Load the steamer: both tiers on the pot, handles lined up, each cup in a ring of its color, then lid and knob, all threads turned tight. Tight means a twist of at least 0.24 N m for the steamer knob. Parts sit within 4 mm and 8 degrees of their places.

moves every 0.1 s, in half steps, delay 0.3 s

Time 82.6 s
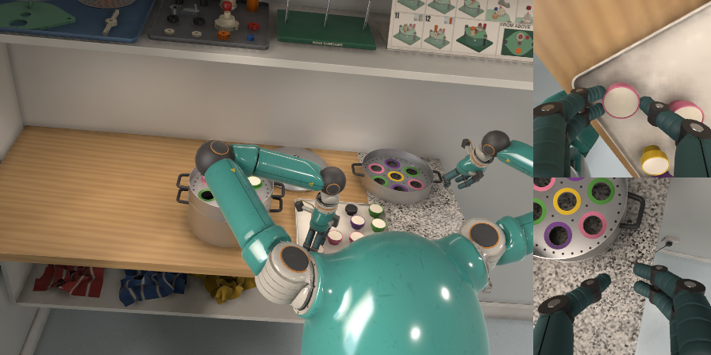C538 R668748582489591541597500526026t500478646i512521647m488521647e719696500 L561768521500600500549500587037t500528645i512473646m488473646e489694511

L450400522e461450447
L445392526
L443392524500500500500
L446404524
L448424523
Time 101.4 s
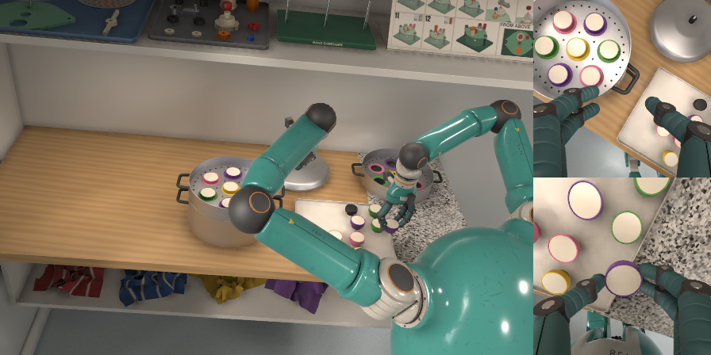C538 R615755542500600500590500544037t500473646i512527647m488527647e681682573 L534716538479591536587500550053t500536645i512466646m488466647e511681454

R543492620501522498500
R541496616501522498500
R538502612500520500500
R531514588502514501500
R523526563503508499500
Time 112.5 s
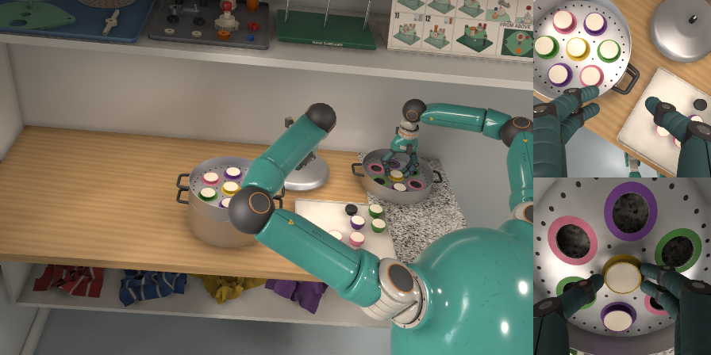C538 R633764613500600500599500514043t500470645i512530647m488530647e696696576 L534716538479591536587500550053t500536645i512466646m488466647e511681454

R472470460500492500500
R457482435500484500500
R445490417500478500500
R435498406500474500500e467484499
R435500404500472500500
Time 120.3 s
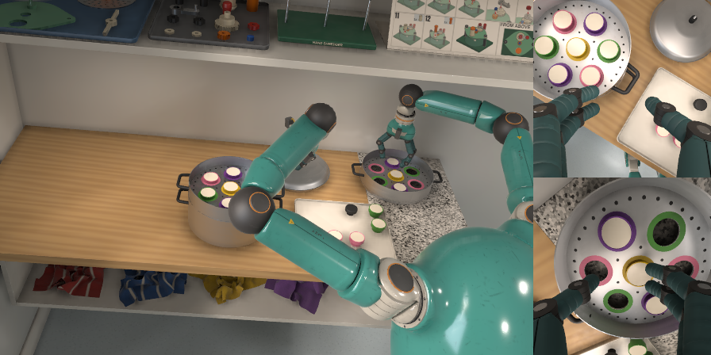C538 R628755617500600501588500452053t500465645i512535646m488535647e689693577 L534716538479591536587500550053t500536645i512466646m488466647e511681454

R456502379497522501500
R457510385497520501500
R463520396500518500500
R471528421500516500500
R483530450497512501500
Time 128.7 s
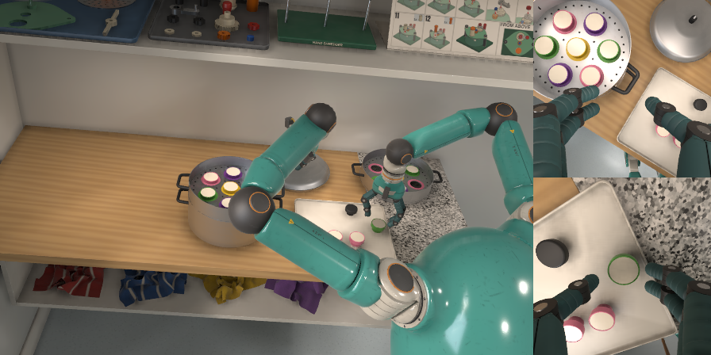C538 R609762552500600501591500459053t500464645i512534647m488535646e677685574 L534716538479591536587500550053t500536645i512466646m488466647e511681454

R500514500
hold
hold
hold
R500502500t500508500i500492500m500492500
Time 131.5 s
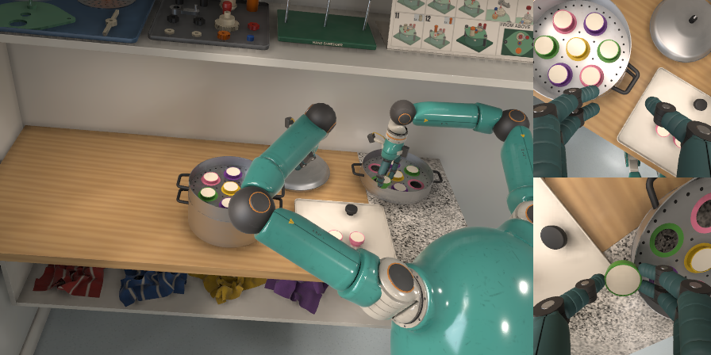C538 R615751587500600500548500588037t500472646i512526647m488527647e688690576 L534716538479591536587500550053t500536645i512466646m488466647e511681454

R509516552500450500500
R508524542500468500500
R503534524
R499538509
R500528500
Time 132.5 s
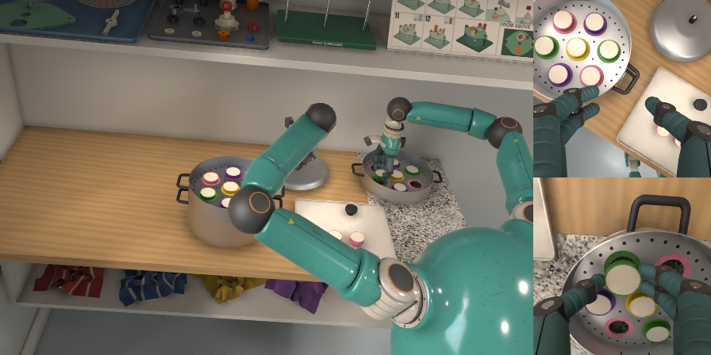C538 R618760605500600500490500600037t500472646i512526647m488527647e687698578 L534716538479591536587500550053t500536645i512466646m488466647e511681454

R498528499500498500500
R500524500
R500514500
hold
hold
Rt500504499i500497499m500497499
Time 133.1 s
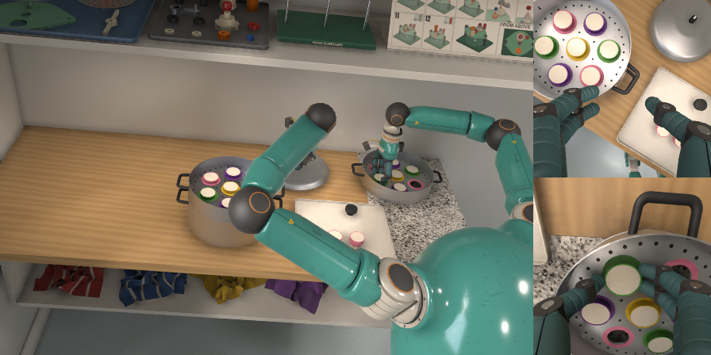C538 R618765605500600500490500599037t500472646i512526647m488527647e687700578 L534716538479591536587500550053t500536645i512466646m488466647e511681454

R500498500t500501500i500499500m500499500
Rt500498500i500502500m500502500
Rt500497500i500503500m500503500
R500494500t500496500i500504500m500504500
R500488500t500494500i500507500m500507500
R500474500
R498462496
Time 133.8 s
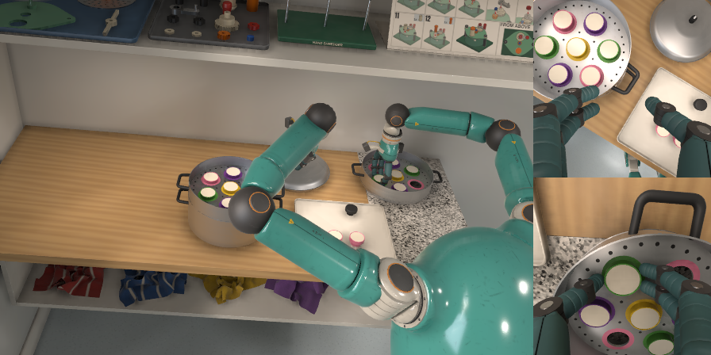C538 R618765604500600500490500599041t500470646i512528647m488529647e687700578 L534716538479591536587500550053t500536645i512466646m488466647e511681454

R489462476500502500500m500501500e496474495
R482470452501504498500
R469482424501508498500
R462496402500510500500
R457500392500512500500
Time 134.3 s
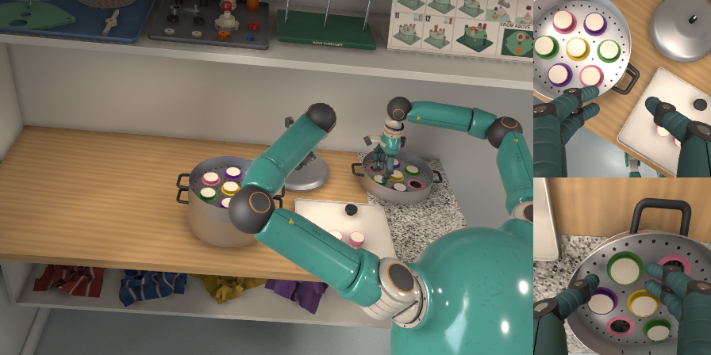C538 R617758603500600500490500600053t500464646i512534647m488535647e687697578 L534716538479591536587500550053t500536645i512466646m488466647e511680454

R456504389500512500500
R456508389500512500500e454486493
R456514386499512502500e448486492
R456516389499514502500
R457514392500514500500
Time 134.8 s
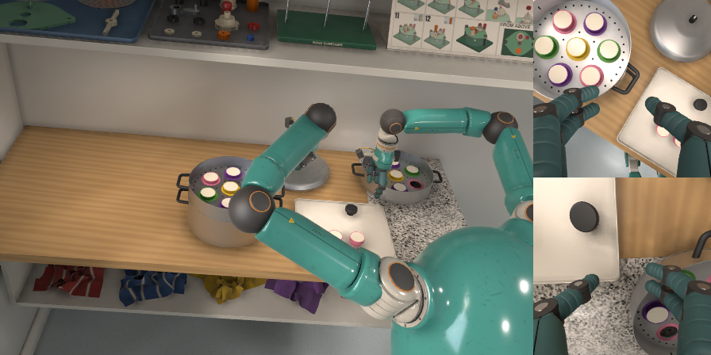C538 R607756577500600501499499600053t500464646i512535647m488535647e681693577 L534716538479591536587500550053t500536645i512466646m488466647e511680453

R458514397500512500500
R462514405499510502500
R472512423499508502500
R479508448500506500500
R489504473
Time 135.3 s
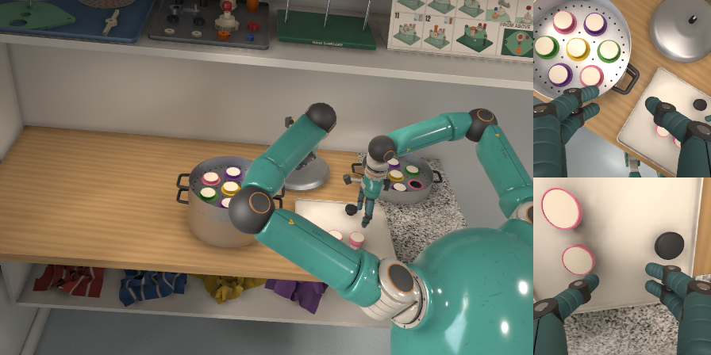C538 R595760548500600501511499599053t500464646i512535647m488535647e663691573 L534716538479591536587500550053t500536645i512466646m488466647e511681454

hold
hold
hold
R500512500e503500502
R503522499e499506502
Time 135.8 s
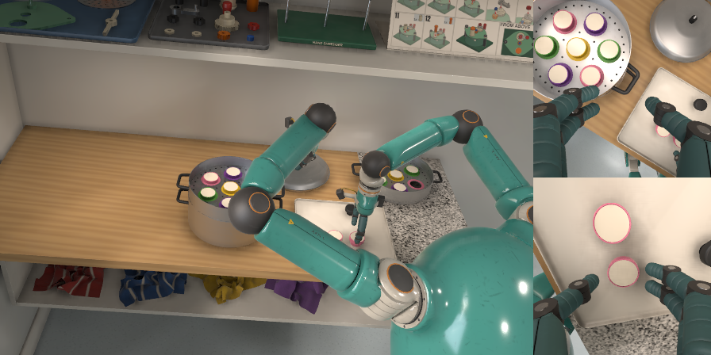C538 R591762535500600501515499599053t500464646i512535647m488535647e654691570 L534716538479591536587500550053t500536645i512466646m488466647e511681454

R503526499e498512503
R500524500e498512503
hold
R500504500
hold
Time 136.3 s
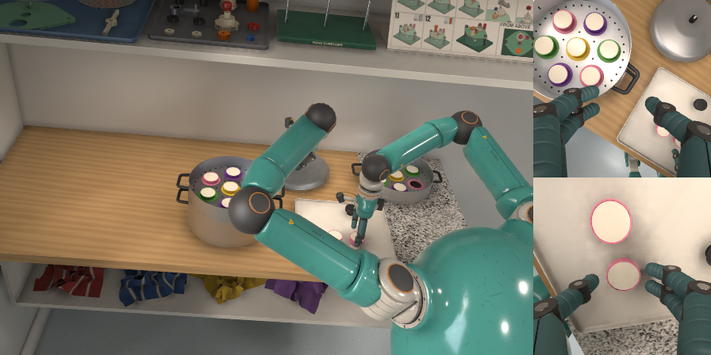C538 R591765535500600501515499599053t500464646i512535647m488535647e654693571 L534716538479591536587500550053t500536645i512466646m488466647e511681454

hold
R500502500t500509500i500491500m500491500
R500504500t500512500i500488500m500487500
R500504500t500509500i500492500m500492500
Rt500504499i500497499m500496499
Rt500507498i500496499m500495498
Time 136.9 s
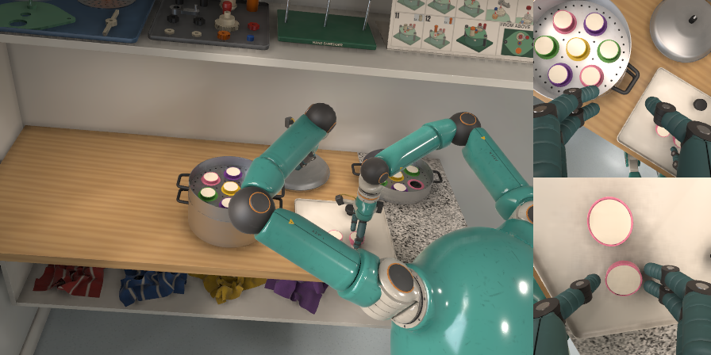C538 R591767535500600501515499599045t500468646i512531647m488531647e653693571 L534716538479591536587500550053t500536645i512466646m488466647e511681454

hold
Rt500508498i500494499m500493498
R500496500
R502478501
R504460505
R517456521
R534460542
R555466565
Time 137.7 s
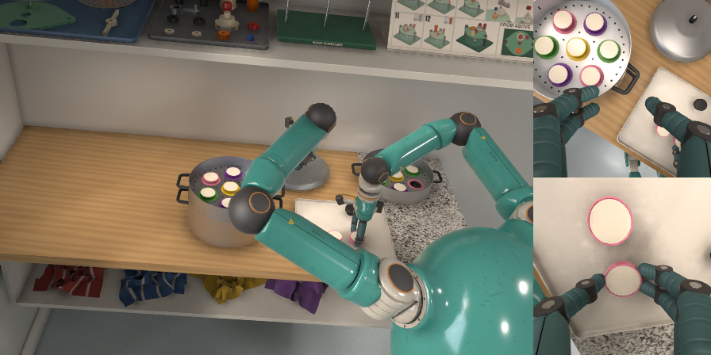C538 R591766536500600501515499599037t500473646i512526647m488527647e654693571 L534716538479591536587500550053t500536645i512466646m488466647e511681454

R569474584498502499500e599492520
R576480592e605494515
R578482593e603500508
R578484593e599506503
R577484594e592504496
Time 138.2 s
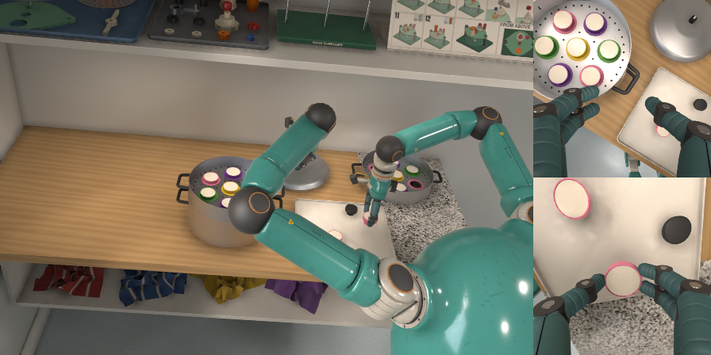C538 R602756549500600500516500599037t500473646i512526647m488527647e671689574 L534716538479591536587500550053t500536645i512466646m488466647e511681454

R578488593e583502491
R578496593500502500500
R577498594
R578500595
R574502590
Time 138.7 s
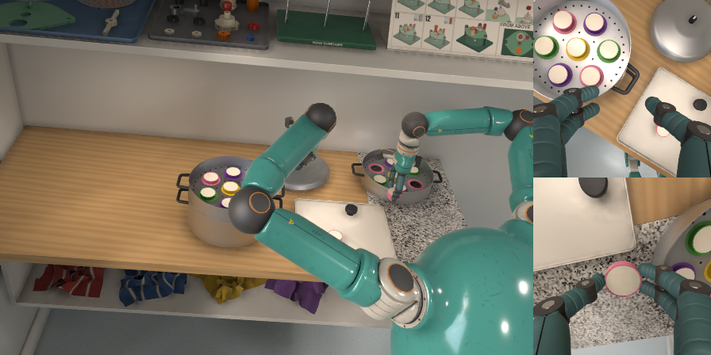C538 R623752574500600500516500599037t500473646i512526647m488527647e697690575 L534716538479591537587500550053t500536645i512466646m488466647e511681454

R568504582499502497500
R554514563e524506492
R538526544e516502494
R518536524502500501500e508506498
R504538508e503512502
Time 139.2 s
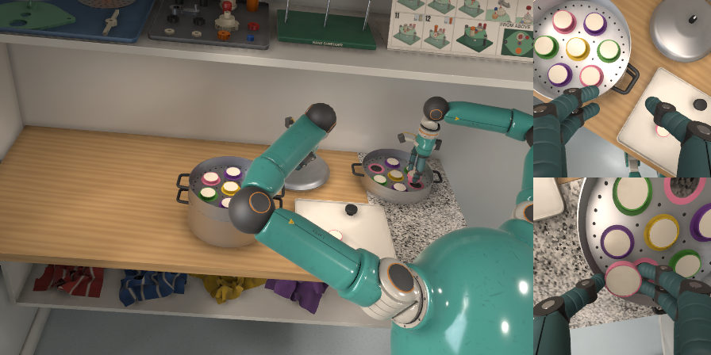C538 R643752598500600500518500598037t500473646i512526647m488527647e712693571 L534716538479591536587500550053t500536645i512466646m488466647e511681454

R500524500
hold
R498502499
hold
hold
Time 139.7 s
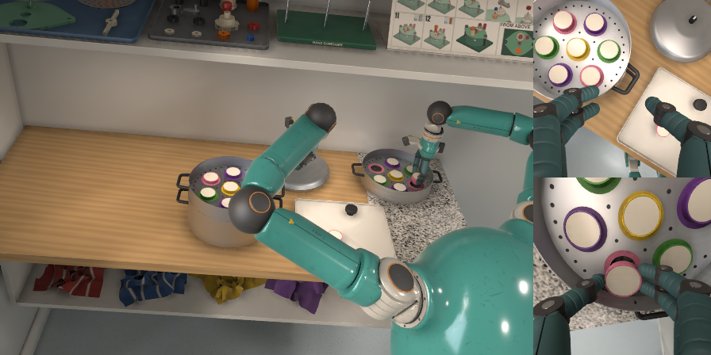C538 R649760604500600500518500598037t500473646i512526647m488527647e714695571 L534716538479591536587500550053t500536645i512466646m488466647e511680454

hold
R500510500
R500520500
R500524500
R499522502
hold
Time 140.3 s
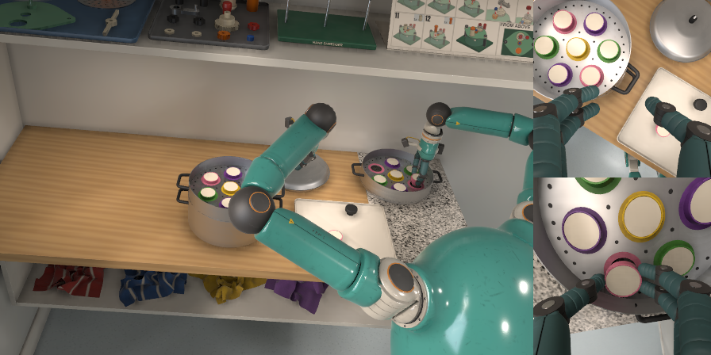C538 R648762604500600500518500598037t500473646i512526647m488527647e714695571 L534716538479591536587500550053t500536645i512466646m488466647e511681454

R500504500
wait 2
Rt500504499i500497499m500497499
R500498500t500501500i500500501m500499500
Rt500498500i500502500m500501500
R500498500t500497500i500503500m500503500
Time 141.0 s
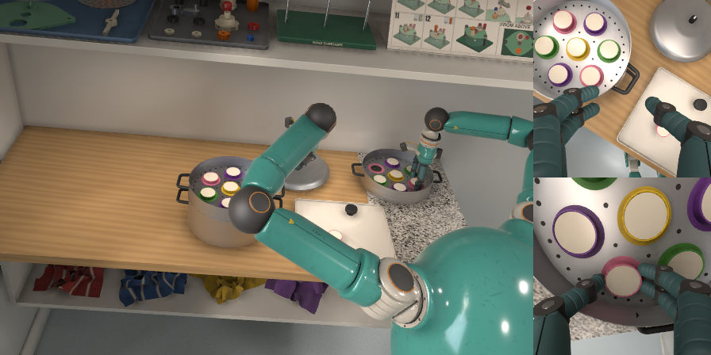C538 R648765604500600500518500598037t500473646i512526647m488527647e714697572 L534716538479591536587500550053t500536645i512466646m488466647e511681454

R500494500t500496500i500504500m500504500
R500488500t500493500i500507500m500507500
R498472499m500505500
R493458493500502500500
R473460475500514500500
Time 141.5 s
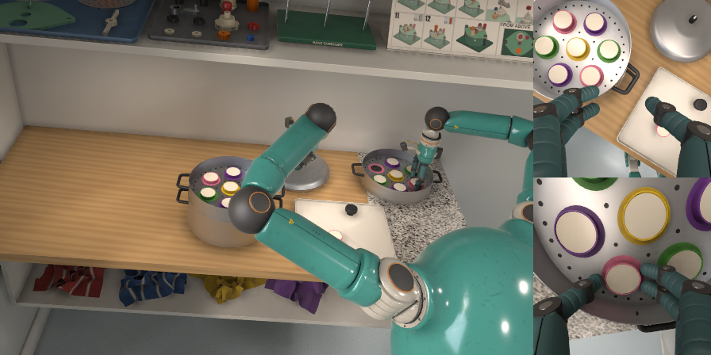C538 R648764604500600500518500598045t500468646i512530647m488531647e714697572 L534716538479591536587500550053t500536645i512466646m488466647e511681454

R452472453501530498500
R426484431501550498500e453484512
R411494417500562500500e438480514
R402500409500570500500
R402500409502572501500
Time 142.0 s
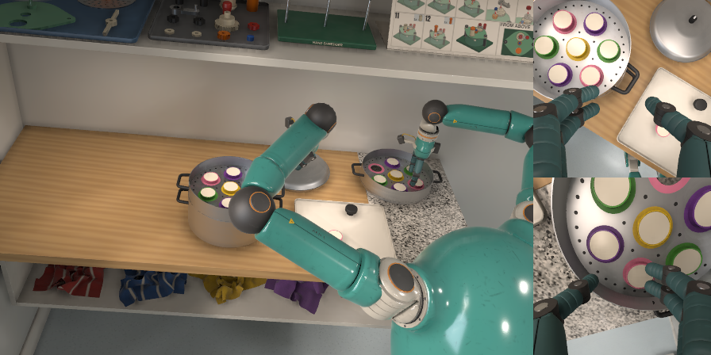C538 R641756597500600501533499594054t500464646i512535647m488535647e711694572 L534716538479591536587500550053t500536645i512466646m488466647e511681454

R401502407502574501500
R402506409499572502500e398482502
R402512409499572502500
R402514409502572501500
R404516410502572501500
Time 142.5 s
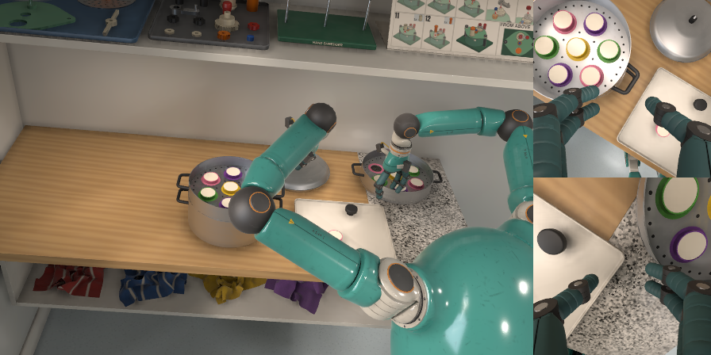C538 R615756573500600500583499556054t500464646i512535647m488535647e690690576 L534716538479591536587500550053t500536645i512466646m488466647e511681454

R404516410501572503500
R407516412501570503500e390492460
R414514416501566503500
R432510433500552500500
R452506453499536502500
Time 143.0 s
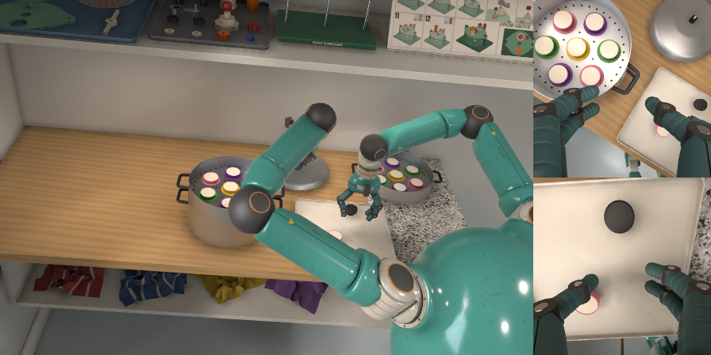C538 R589760548500600500600500493054t500464646i512535647m488535647e660687571 L534716538479591536587500550053t500536645i512466646m488466647e511681454

R476504479499520502500
hold
R500500500
hold
R500502500
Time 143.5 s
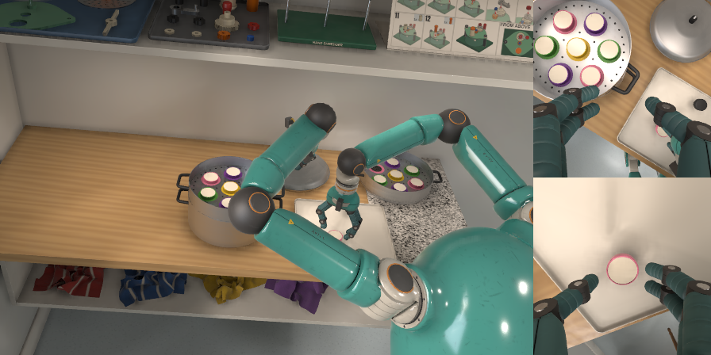C538 R575762536500600500591500459054t500464646i512535647m488535647e642687562 L534716538479591536587500550053t500536645i512466646m488466647e511681454

R501510503
R502520504
R501524503
R500522500
R500514500
hold
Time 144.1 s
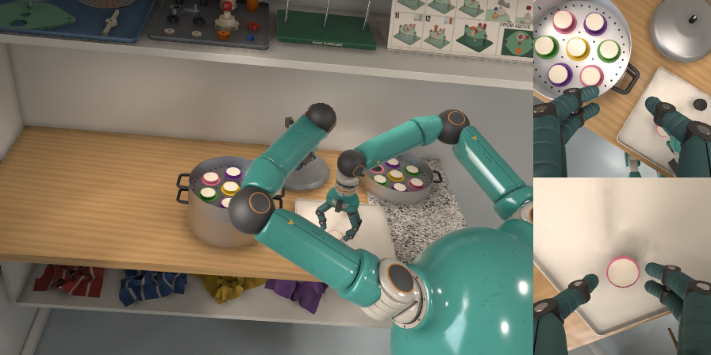C538 R575764536500600500591500459054t500464646i512535647m488535647e641688563 L534716538479591536587500550053t500536645i512466646m488466647e511681454

hold
hold
R500502500t500509500i500491500m500492500
R500504500t500513500i500488500m500488500
Rt500509500i500492500m500492500
Rt500505499i500496499m500496499
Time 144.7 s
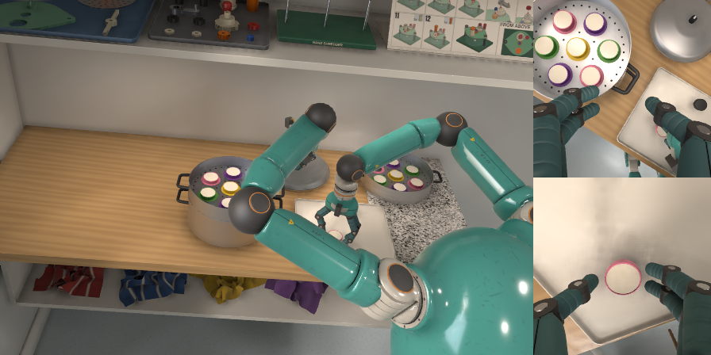C538 R575767536500600500591500459053t500464646i512534647m488534647e641690563 L534716538479591536587500550053t500536645i512466646m488466647e511681454

Rt500507497i500495498m500495498
hold
Rt500508498i500493499m500494499
R502496504500502500500
R512486522500510500500
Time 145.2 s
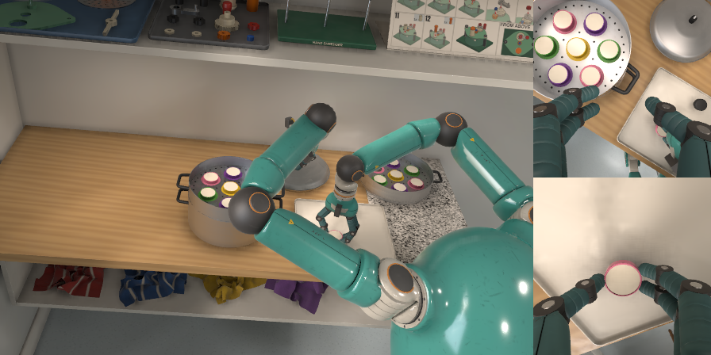C538 R575767536500600500591500459037t500472646i512527647m488527646e641690563 L534716538479591536587500550053t500536645i512466646m488466647e511681454

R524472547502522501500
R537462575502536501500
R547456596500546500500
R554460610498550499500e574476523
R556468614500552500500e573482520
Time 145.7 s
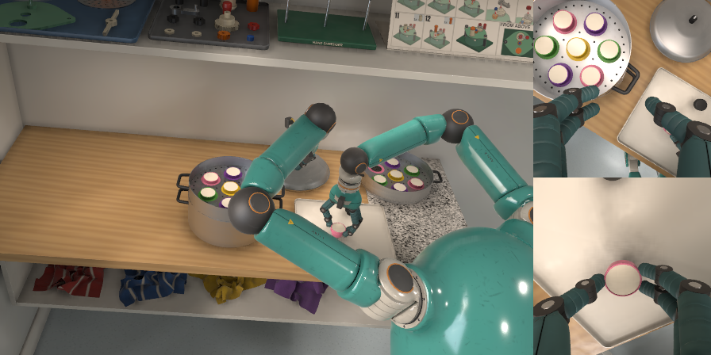C538 R579763543500600500586500449037t500472646i512526647m488527647e645688565 L534716538479591536587500550053t500536645i512466646m488466647e511681454

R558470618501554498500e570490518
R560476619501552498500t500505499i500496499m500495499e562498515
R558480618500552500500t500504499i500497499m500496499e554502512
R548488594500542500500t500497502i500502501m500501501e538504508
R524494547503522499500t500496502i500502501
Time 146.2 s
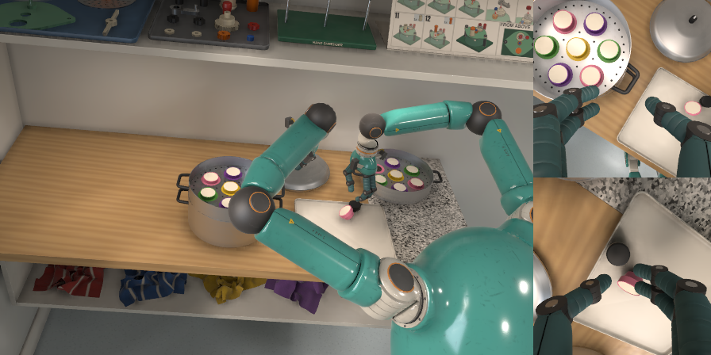C538 R593754573500600500553500415024t500479644i512521646m488522646e664683571 L534716538479591536587500550053t500536645i512466646m488466647e511680454

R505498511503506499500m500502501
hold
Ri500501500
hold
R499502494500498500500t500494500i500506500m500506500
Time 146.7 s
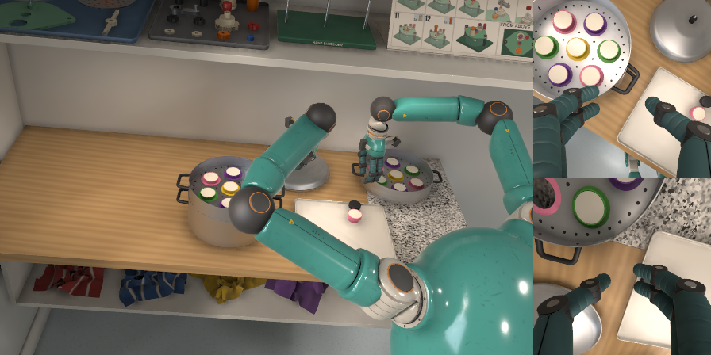C538 R601752588500600500531500405026t500478646i512521646m488521646e673684573 L534716538479591536587500550053t500536645i512466646m488466647e511681454

R494508477500490500500t500486500i500514500m500514500
R487516455500480500500
R481524432500472500500
R476530417500466500500
R476530414500464500500i500501500
R478528421498466499500
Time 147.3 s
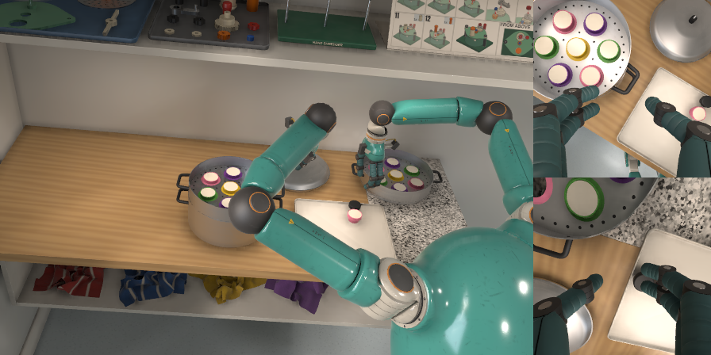C538 R600753584500600500538500407048t500467646i512532647m488532646e672684573 L534716538479591536587500550053t500536645i512466646m488466647e511681454

R483522438498474499500
R487516458499482502500
R494508479499490502500
hold
hold
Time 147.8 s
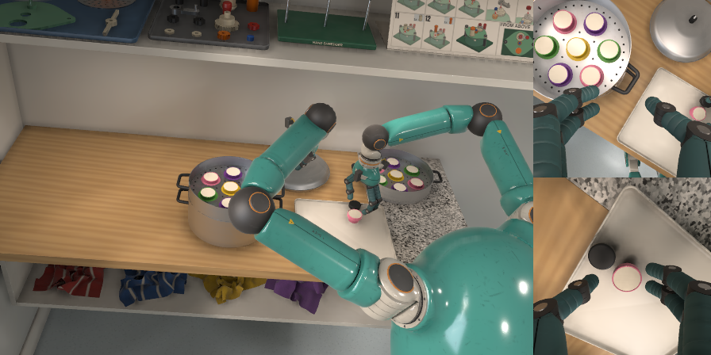C538 R594761563500600500563500422054t500464646i512535646m488535646e665685572 L534716538479591536587500550053t500536645i512466646m488466647e511681454

hold
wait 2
R502500501
hold
hold
R496512502
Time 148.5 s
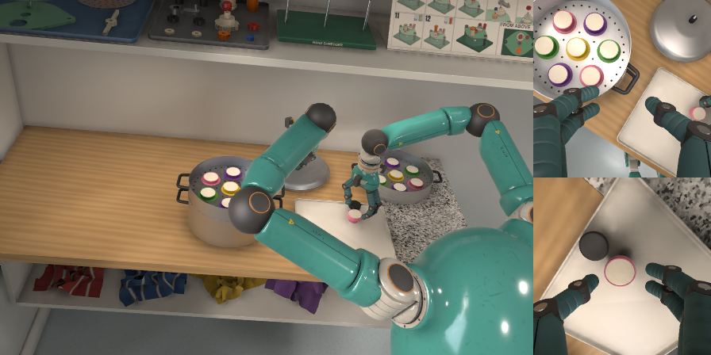C538 R593762561500600500566500425054t500464646i512535646m488535646e664686572 L534716538479591536587500550053t500536645i512466646m488466647e511681454

R493524503
R495528504
R499522502
R500512500
hold
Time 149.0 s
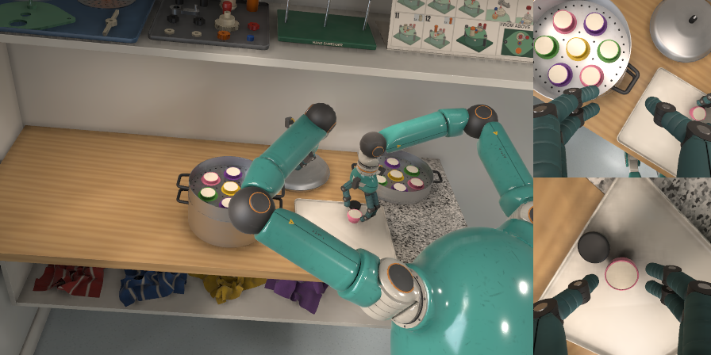C538 R593765561500600500566500425054t500464646i512535646m488535646e664687572 L534716538479591536587500550053t500536645i512466646m488466647e511681454

R498500499
hold
R500500500
hold
R500502500t500509500i500492500m500492500
R500504500t500512500i500488500m500488500
Rt500512500i500488500m500488500
Rt500503499i500498500m500498500
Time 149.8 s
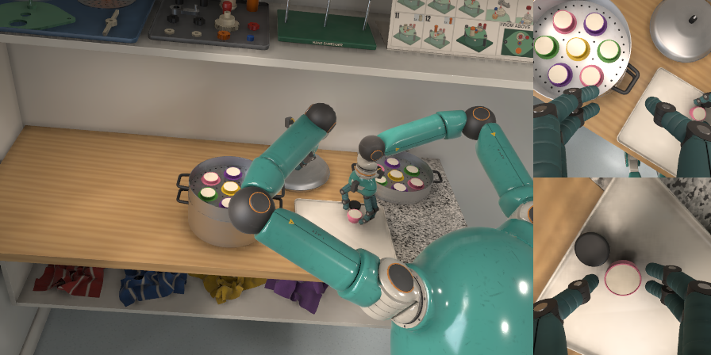C538 R593767561500600500566500425054t500464646i512535646m488535646e663689573 L534716538479591536587500550053t500536645i512466646m488466647e511681454

Rt500505498i500498499m500497499
Rt500506498i500497499
Rt500508498i500494498m500494498
Ri500494499m500494499
R500488500e501488496
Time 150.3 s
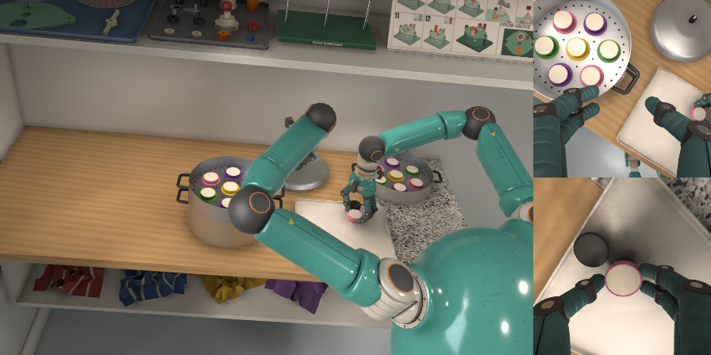C538 R593768561500600500566500425038t500472645i512527647m488528647e663689573 L534716538479591536587500550053t500536645i512466646m488466647e511681454

R501466503i500495499e504478493
R507450519500508500500
R517448543501518498500
R530452570500530500500
R541458594500542500500
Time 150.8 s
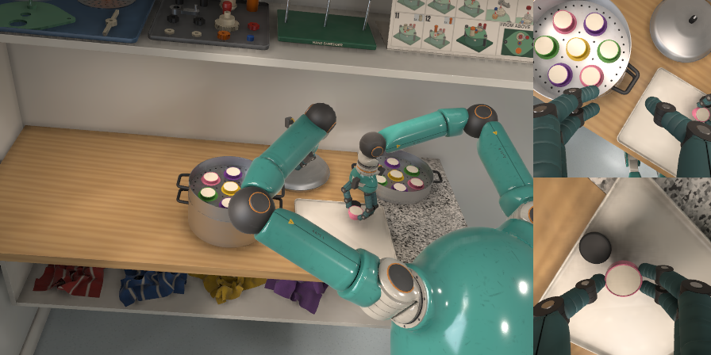C538 R593763562500600500566500425037t500473645i512527647m488528647e663686572 L534716538479591536587500550053t500536645i512466646m488466647e511681454

R548468609500550500500
R549480614500552500500
R548492616501550498500
R549498617501550498500e517508504
R547500613500550500500
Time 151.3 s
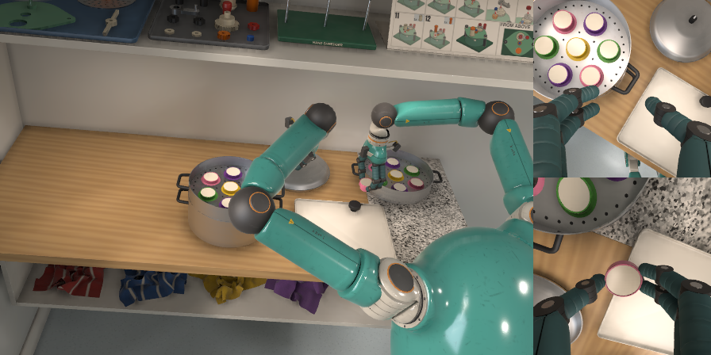C538 R603752584499600500536500407037t500473645i512527647m488528647e674683573 L534716538479591536587500550053t500536645i512466646m488466647e511681454

R547500610502550501500
R541510594501540498500
R530520570501524498500
R517532543503512499500
R507540519
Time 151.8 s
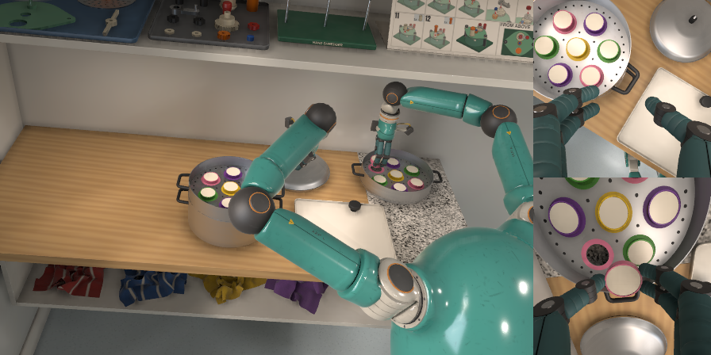C538 R616752615500600499490499400037t500473645i512527647m488527647e678687575 L534716538479591536587500550053t500536645i512466646m488466647e511681454

R501534503
R498516499500500500500
hold
hold
hold
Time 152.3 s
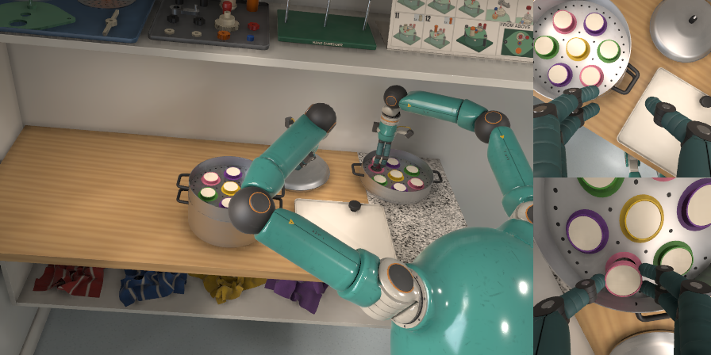C538 R619760623500600500482500402037t500473645i512527647m488527647e676693576 L534716538479591536587500550053t500536645i512466646m488466647e511681454

hold
R500510500
R498520499
R498526499
R500522500
R500514500
hold
